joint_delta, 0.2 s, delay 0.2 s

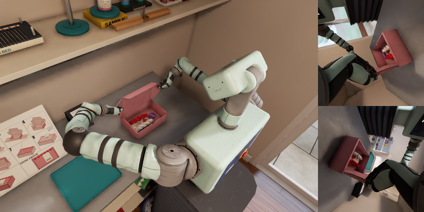R joints 38 40 -14 73 136 -103 -110, 536 -215 186, 57 56 -60, -72 69 -3, 0, tips 12 31 104, 16 42 104, 4 47 105. L joints 80 54 -99 79 -20 51 -3, 540 105 185, 56 -57 -60, 73 68 2, 1, tips 12 -33 104, 17 -44 105, 4 -49 104. Torso joints 323. Base. Camera -92 491 1017, 44 -52 -73, -68 -73 10

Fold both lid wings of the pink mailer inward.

R351497546755238770659499t504520492i501489494m500491495 L471569521736638074687499t504480491i500514493m500507497 B500500500
